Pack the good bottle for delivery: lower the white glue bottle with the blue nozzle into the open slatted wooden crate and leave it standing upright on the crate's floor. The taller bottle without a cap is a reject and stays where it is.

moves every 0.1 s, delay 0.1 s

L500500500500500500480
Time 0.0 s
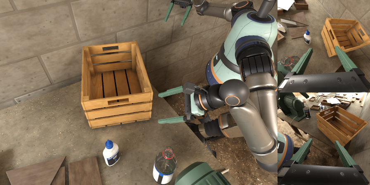C548 R546623474460560430415504552080e605637551 L518630345431566530506464593080e603645308

L497501500499499500500
L492503500498497499500
L485506500496493498500
L478508499494489497500
L474509499493487497500
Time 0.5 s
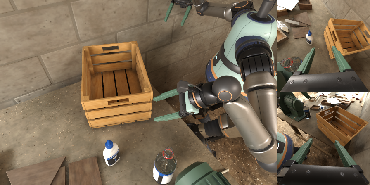C548 R546623474460560430415504552080e605637551 L513632345430568522498468595060e601642307

L472511498492486497500
L473511497492485497500
L473512497491484496500
L474513497491485496500
L475513496492485497500
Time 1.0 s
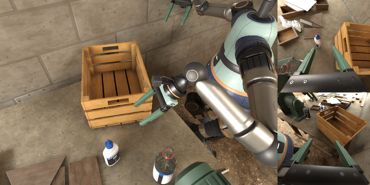C548 R546623474460560430415504552080e605637551 L498638344434575491470484594060e589623304

L476515495492485497500
L478516495492486497500
L483514495494490497500
L490510495497494498500
L496506497499496499500
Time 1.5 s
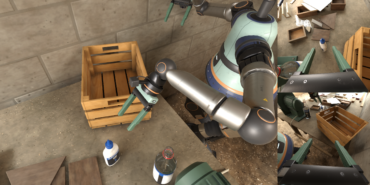C548 R546623474460560430415504552080e605637551 L487646341443575467448499586060e573604310

L498504499499498500500
L499502499499499500500
hold
hold
L499500500
L496503496
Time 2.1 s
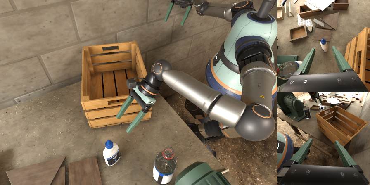C548 R546623474460560430415504552080e605637551 L486648341445575464446500584060e571602312

L491508491500501500500
L484518486500502500500
L479526484501502500500
L479531485500502500500
L481531488e490496507
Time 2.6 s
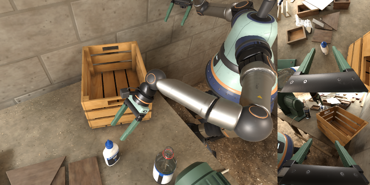C548 R546622474460560430415504552080e605637551 L479655335444576466447500585060e570604312

L485527491e489494508
L488521493e491495507
L491517495e493495506
L494511497e494497505
L497506498e498498502
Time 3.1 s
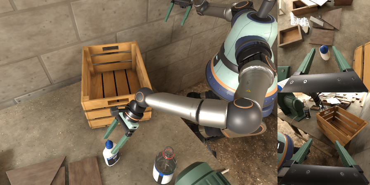C548 R546623474460560430415504552080e605637551 L471669330444575466448500586060e564601317

Le499499501
hold
hold
L500500500500500500460
L500500500500500500460
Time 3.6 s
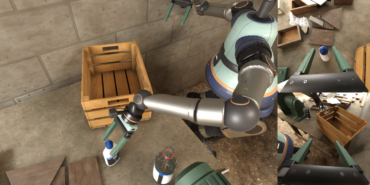C548 R546622474460560430415504552080e605637551 L471670330444575466448500586060e564601317

L500500500500500500460
L500500500500500500460
L500500500500500500460
hold
hold
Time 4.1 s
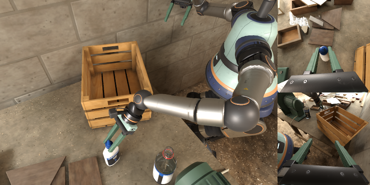C548 R546623474460560430415504552080e605637551 L471670330444575466448500586029e564601317

hold
L500499500
L500492500
L500483500
L500470502
L500460504
L499453506
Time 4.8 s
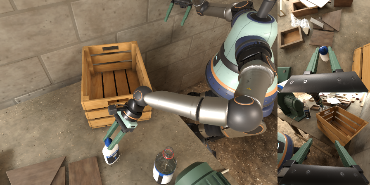C548 R546623474460560430415504552080e605637551 L471661330444575466448500586029e566598316

L498451508500501500500
L498451510500503500500
L498451511500505501500
L498452513500506501500e502488504
L498452515500506500500e499486507
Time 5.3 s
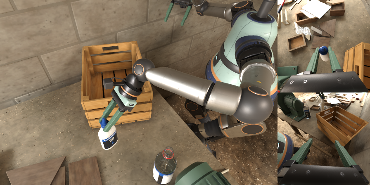C548 R546623474460560430415504552080e605637551 L470635335442575469453500588029e567590318

L498456518500506500500
L497461520500506501500
L498472517500504501500
L498482513500503500500
L499491507
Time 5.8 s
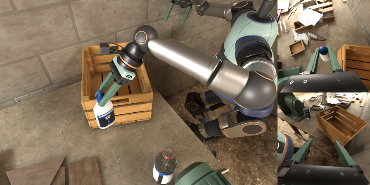C548 R546623474460560430415504552080e605637551 L469616344440576475461500592029e566583323

hold
hold
L500494507500501501500
L499488516500503501500
L497484528500505500500
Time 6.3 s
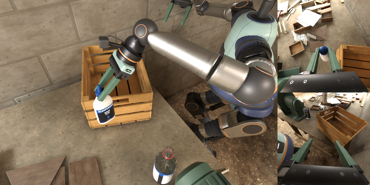C548 R546623474460560430415504552080e605637551 L469612348439575476464500593029e565580325

L495483538500507500500
L495488547500507500500e488489521
L495495551500508501500
L495504552500508501500
L495512550500508500500
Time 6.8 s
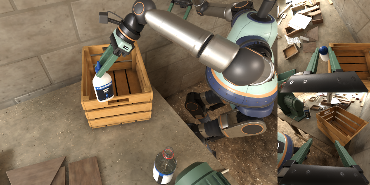C548 R546623474460560430415504552080e605637551 L466607368436575484475500597029e560575334

L495521546500508500500
L496530540500507500500e485506515
L497538532500506500500
L498543525500506500500
L499546519500506500500
